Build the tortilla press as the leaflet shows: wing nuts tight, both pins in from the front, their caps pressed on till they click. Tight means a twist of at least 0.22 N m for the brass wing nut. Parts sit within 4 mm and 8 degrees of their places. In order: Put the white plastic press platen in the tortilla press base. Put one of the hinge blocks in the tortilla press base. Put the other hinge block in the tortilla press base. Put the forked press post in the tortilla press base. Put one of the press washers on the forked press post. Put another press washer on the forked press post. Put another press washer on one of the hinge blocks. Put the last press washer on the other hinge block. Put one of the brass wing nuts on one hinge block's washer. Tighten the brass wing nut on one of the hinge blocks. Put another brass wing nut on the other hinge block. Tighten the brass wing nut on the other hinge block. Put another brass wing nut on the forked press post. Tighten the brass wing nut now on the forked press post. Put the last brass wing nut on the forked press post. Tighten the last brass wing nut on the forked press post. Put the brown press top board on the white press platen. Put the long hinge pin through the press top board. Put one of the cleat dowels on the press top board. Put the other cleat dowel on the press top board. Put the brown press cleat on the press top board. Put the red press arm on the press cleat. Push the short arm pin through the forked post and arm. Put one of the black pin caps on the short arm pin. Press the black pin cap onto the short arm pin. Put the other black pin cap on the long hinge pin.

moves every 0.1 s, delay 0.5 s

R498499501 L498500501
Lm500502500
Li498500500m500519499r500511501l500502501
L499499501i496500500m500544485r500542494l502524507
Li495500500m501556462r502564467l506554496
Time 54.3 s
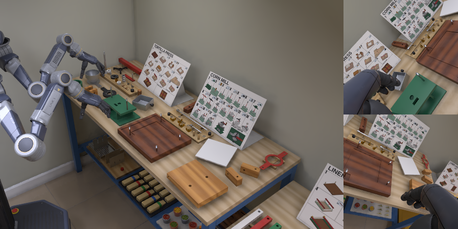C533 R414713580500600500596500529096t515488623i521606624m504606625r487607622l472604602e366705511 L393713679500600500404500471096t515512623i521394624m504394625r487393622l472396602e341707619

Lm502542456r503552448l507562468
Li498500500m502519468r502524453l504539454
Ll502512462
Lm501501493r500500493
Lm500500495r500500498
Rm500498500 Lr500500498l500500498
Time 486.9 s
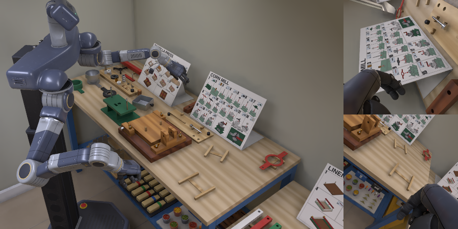C533 R460740501501600500578499563011t515529624i515566626m506543574r490540566l478539559e373721493 L517740718540582541428500570057t515489624i524417625m506417625r490460566l478461560e403706721

L522536517e525506491
L524534520
L524532519
L519527513
L512520507
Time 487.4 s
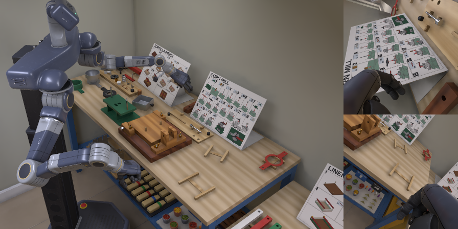C533 R460740501501600500578499563011t515529624i515566626m506543574r490540566l478539559e373721493 L525757718541582540429500571057t515489624i524417625m506417625r490460566l478461560e411713716

L505510503
hold
hold
hold
L503513496500500501500
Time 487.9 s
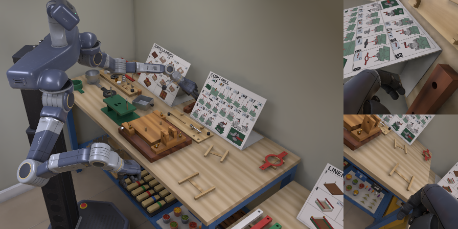C533 R460740501501600500578499563011t515529624i515566626m506543574r490540566l478539559e373721493 L537773726541582540429500571057t515489624i524417625m506417625r490460566l478461560e425716710

L507526492
L506529492
L502523496
L499513499
hold
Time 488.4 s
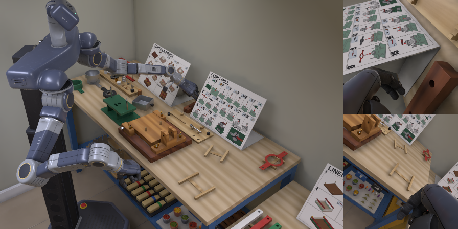C533 R459740501501600500578499563011t515529624i515566626m506543574r490540566l478539559e373721493 L537776726540582540429500571057t515489624i524417625m506417625r490460566l478461560e427716708

hold
hold
Lt500496500i500504500m500504500
Lt500495500i500505500m500505500
Lt500495500i500505500m500505500
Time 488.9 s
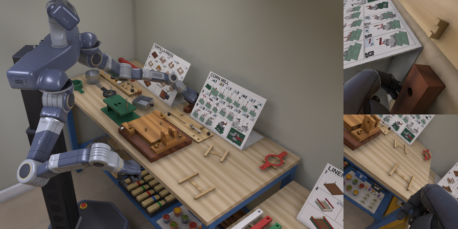C533 R460740501501600500578499563011t515529624i515566626m506543574r490540566l478539559e372721493 L539786724540582540429500571057t515489624i524417625m506417625r490460566l478461560e432719702

Lt500496500i500505500m500505500
Lt500496500i500505500m500505500
Lt500496500i500505500m500505500
Lt500496500i500505500m500505500
Lt500496500i500505500m500505500
Lt500496500i500503500m500502500
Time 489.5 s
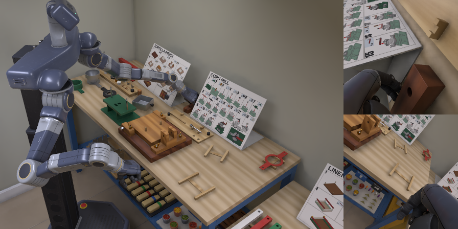C533 R460740501501600500578499563011t515529624i515566626m506543574r490540566l478539559e373721493 L539786724540582540429500571048t515485624i524422625m506422625r490460566l478461560e432719702

Lt500492499i500504499m500503499r500500499l501500499
Lt502477494i499511497m499510496r500500497l501499498
Lt503463487i498518495m499517493l501500497
L499497500t504461485i497520494m499519492r500500497
L497485502t504461484i497522493m499520492r500500497l501500497e494494509
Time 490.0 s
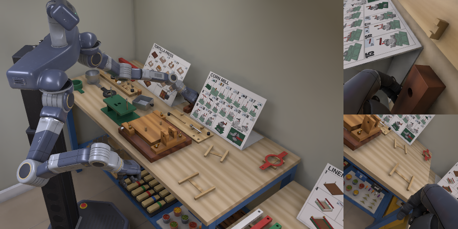C533 R460740501501600500578499563011t515529624i515566626m506543574r490540566l478539559e373721493 L539786724540582540429500571037t515480625i524428626m506428626r490460566l478461560e432719702

L494470505r500500497e487489517
L489458505r500500497l501500498e480487522
L485451501r500500497l500500498e476486523
L478453491e471487521
L473458482r500499497l500500498e467489518
L471462475e469491514
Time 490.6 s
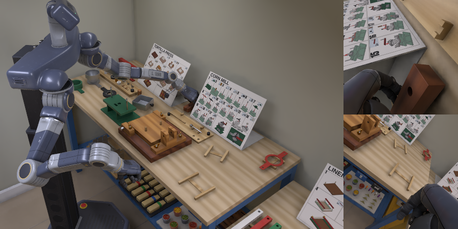C533 R460740501500600500578499563011t515529624i515566626m506543574r490540566l478539559e373721493 L539782724540582540429500571034t516478624i523429625m505429625r490460562l479461556e431719704

L473464470500501500500e474493510
L485468463t503461485r500499499l500499499e489493506
L497473456e505493503
L504479451500501500500e515495500
L505483448500502500500t502461484r499499499l500499499e519498497
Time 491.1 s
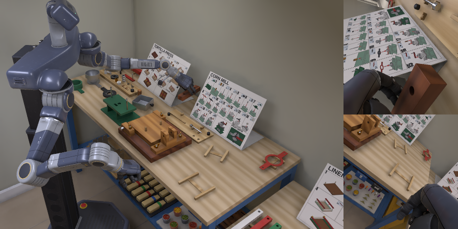C533 R460740501501600500578499563011t515529624i515566626m506543574r490540566l478539559e373721493 L526757719540582541429500571034t516478624i523429625m505429625r490459558l479461553e412711717

L504487447e522501494
L504489447499501500500e525502492
L504491447e527502490
L504492447500501500500
L504494447
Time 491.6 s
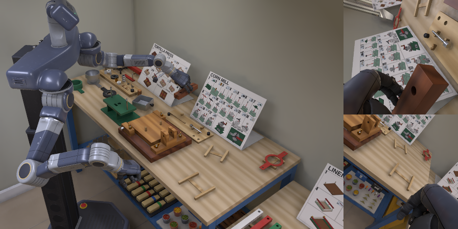C533 R460740501500600500578499563011t515529624i515566626m506543574r490540566l478539559e373721493 L524744695541582540431499572034t516478624i523429625m505429625r490458557l479460552e414709718

L504495447500501500500
L504495447500502500500
L503495447e533498478
L503496447500501499500e533497475
L504497447500501499500e533497471
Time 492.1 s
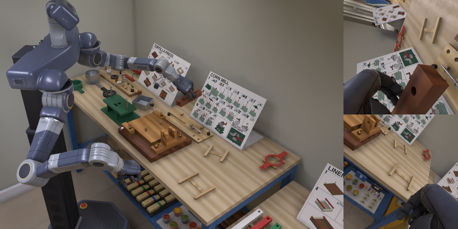C533 R460740501501600500578499563011t515529624i515566626m506543574r490540566l478539559e373721493 L527740666542582539432500573034t515478624i523429625m505429625r490458556l478459551e429710712

L504498447499502500500e532496468
L504498447e530495466
L504498448500501500500
L504498448500501499500
L504499448500501499500
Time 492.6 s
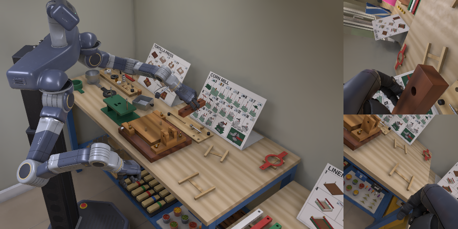C533 R460740501501600500578499563011t515529624i515566626m506543574r490540566l478539559e373721493 L530738636543582538433500575034t515478624i523429625m505429625r490458556l478459551e446710698

L504500447500502499500t502461485m501520493r500499500l500499500e521491457
L503501447e518489456
L503502448e514490454
L504503449499501500500
L504505451499502500500
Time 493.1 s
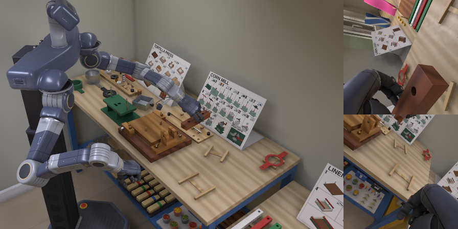C533 R460740500501600500578499563011t515529624i515566626m506543574r490540566l478539559e372721493 L533738607543582538435500576034t515478624i523429625m505429625r490458556l478459551e461707678

L502505460
L501504472
L501502487
L500500497
L499499502
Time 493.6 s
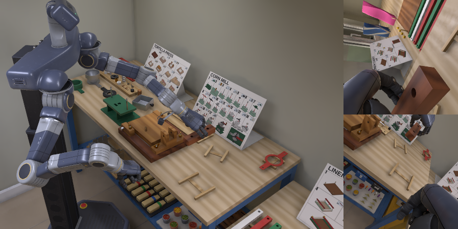C533 R460740500501600500578499563011t515529624i515566626m506543574r490540566l478539559e372721493 L535740578544582536437499577034t513478624i523430625m507429625r490457556l478458551e468702652

hold
Lt505461485
hold
hold
L499498502
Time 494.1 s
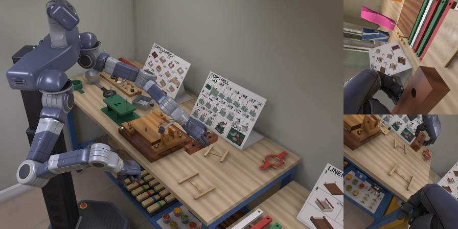C533 R460740500501600500578499563011t515529624i515566626m506543574r490540566l478539559e372721493 L536741570544582536437500578034t513478624i523430625m507429625r490457556l478458551e467701644

hold
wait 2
Lt506461485m498521492
B497504500
B491510500
B483518499
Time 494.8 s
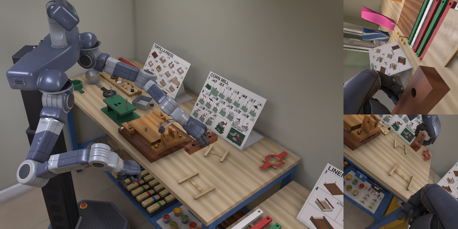C533 R460740500501600500578499563011t515529624i515566626m506543574r490540566l478539559e372721493 L536741570544582536437500578034t514478624i523430625m507429625r490457556l478458551e467701645

L496497505 B477525499
B471531499
B466537499
B462542499
B458545498
B456547498
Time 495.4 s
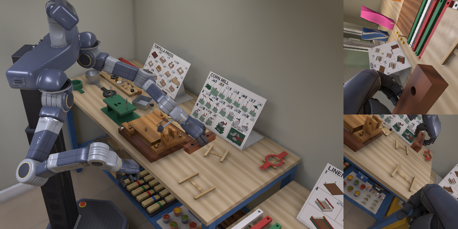C533 R456740505500600501578499562011t515529624i515566626m506543574r490540566l478539559e366721501 L532742575544582536437500578034t516478624i523429625m505430625r490457556l478458551e462701653

B455549499
B454550499
Lt502460484m500519492 B454549498
B456547498
B459545499
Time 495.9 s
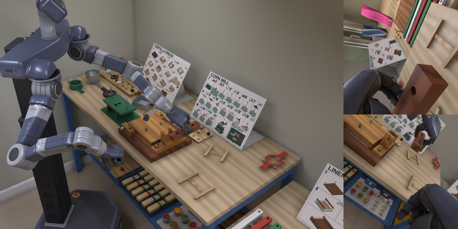C533 R437740530500600500578499562011t515529624i515566626m506543574r490540566l478539559e347721525 L514741599544582536438500578034t516478624i523429625m505430625r490457556l478458551e443701677

B463541499
B467536499
B472530499
B478524499
B485517499
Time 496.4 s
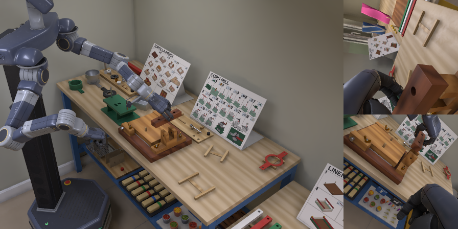C533 R414740559501600500579499562011t515529624i515566626m506543574r490540566l478539559e325721554 L491741627545582535438500579034t515478624i523430625m505430625r490457556l478458551e422701705

B491510500
hold
hold
hold
hold
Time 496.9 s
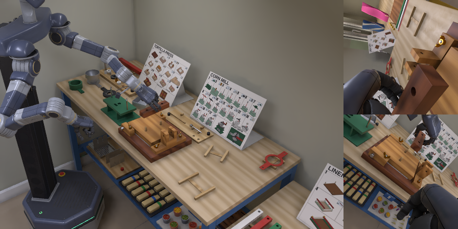C533 R400739577501600500579499561011t515529624i515566626m506543574r490540566l478539559e313721571 L478741645545582535439500579034t515478624i523430625m505430625r490457556l478458551e410701721

hold
hold
hold
hold
hold
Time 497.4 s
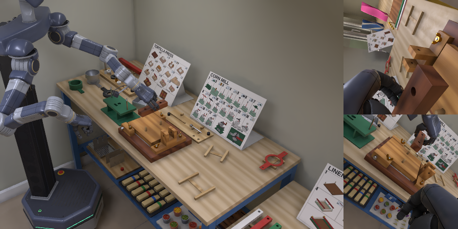C533 R400740578500600500579499561011t515529624i515566626m506543574r490540566l478539559e312721572 L477742646545582535439500579034t515478624i523430625m505430625r490457556l478458551e409701722

hold
L498509498
L498521495
L499533495
L499538497500501500500
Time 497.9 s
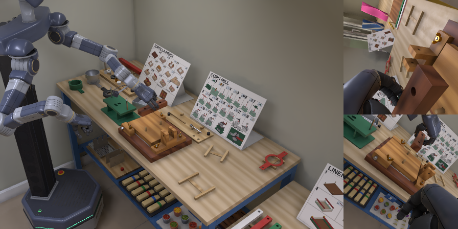C533 R399740578501600500579499561011t515529624i515566626m506543574r490540566l478539559e312721572 L477741647545582535438500579034t515478624i523430625m505430625r490457556l478458551e409701723

L499534499
L498524500500501499500
L498511501t502461484
L499502501
hold
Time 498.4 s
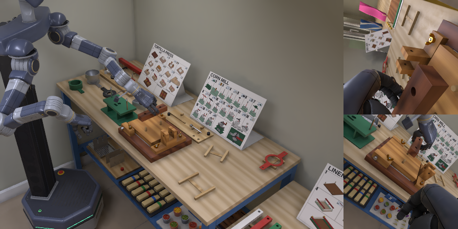C533 R399740578501600500579499561011t515529624i515566626m506543574r490540566l478539559e312721572 L477752644545582535438500579034t515478624i523430625m505430625r490457556l478458551e406706719

hold
hold
L498500501497500501500
L498501502495500502500
L498502502
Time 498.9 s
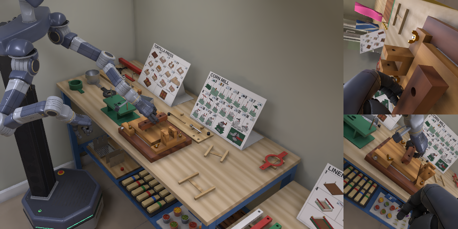C533 R399740578501600500579499561011t515529624i515566626m506543574r490540566l478539559e312721572 L477761644546582535439500579034t514478624i523430625m505429625r490457556l478458551e405709718

L500501502
L500501501
L500501501
L499503501
L498505502
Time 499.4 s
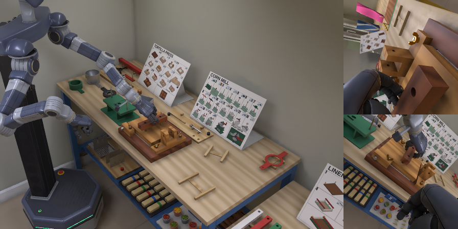C533 R399740578501600500579499561011t515529624i515566626m506543574r490540566l478539559e312721572 L476762644544584531439502579034t514478624i523430625m505429625r490457556l478458551e405710719

L499499501
hold
hold
L499499502
Lt506460485m500520492
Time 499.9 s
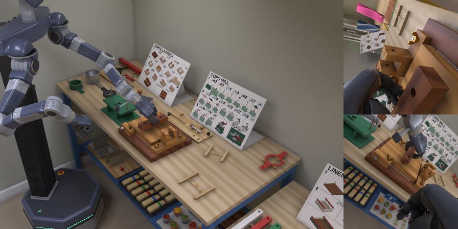C533 R399740578501600500579499561011t515529624i515566626m506543574r490540566l478539559e312721572 L477763644545584531439503579033t513478624i523430625m505429625r490457556l478458551e404710719

hold
hold
L499500502
L499500502499501500500
L499501503
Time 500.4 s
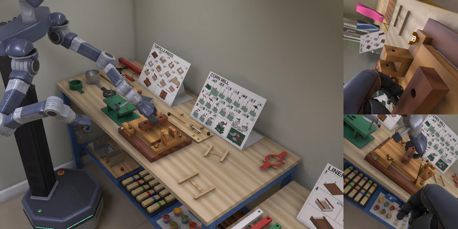C533 R399740578501600500579499561011t515529624i515566626m506543574r490540566l478539559e312721572 L477763644544584531439502579034t513478624i523430625m505429625r490457556l478458551e405710719

L500501503
hold
L500501501
L499501500
L498501500
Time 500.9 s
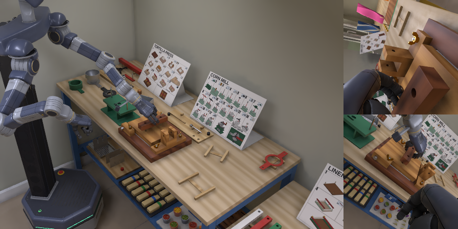C533 R399740578501600500579499561011t515529624i515566626m506543574r490540566l478539559e312721572 L477763644545584530440503580034t514478624i523430625m506429625r490457556l478458551e404710720

L497501501
L496501501
L497502502
L498502503
Lt506460484i498521494
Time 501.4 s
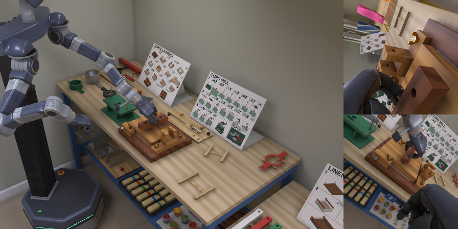C533 R399740578501600500579499561011t515529624i515566626m506543574r490540566l478539559e312721572 L477763644545584530440503580034t514478624i523430625m506429625r490457556l478458551e404710720

L500502503
hold
hold
L499503501
L499505501
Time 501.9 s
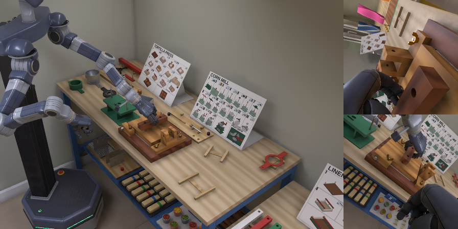C533 R399740578501600500579499561011t515529624i515566626m506543574r490540566l478539559e312721572 L476763644545584530440503580034t514478624i523430625m506429625r490457556l478458551e404711720

L499507501
L499499501500500500500
hold
hold
hold
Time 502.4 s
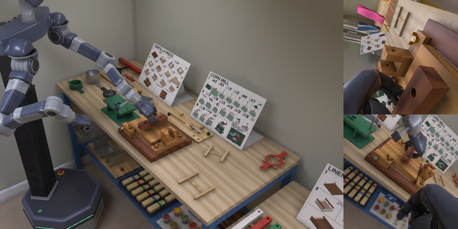C533 R399740578501600500579499561011t515529624i515566626m506543574r490540566l478539559e312721572 L477763644545584530440503580034t514478624i523430625m506430625r490457556l478458551e404710720

hold
hold
hold
L499500502500500501500
L500501502
